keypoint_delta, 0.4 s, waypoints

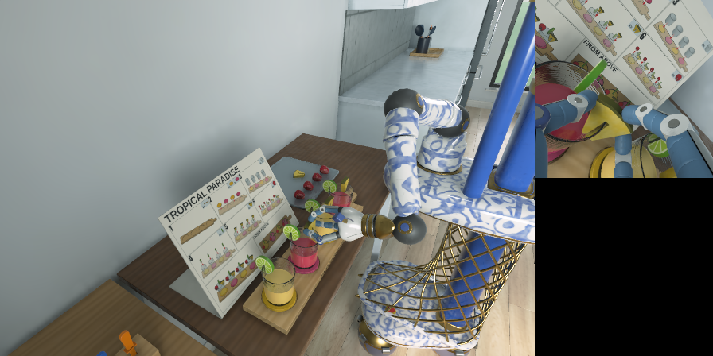R 109 555 667, -81 30 50, 44 -25 86, 31, tips 0 -37 147, 5 4 146, -24 13 148. Base. Camera 691, -2 52 85, 100 4 0

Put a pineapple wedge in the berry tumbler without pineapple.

R501503500506496511493503487t500499499i501498499m508495497 B500500500
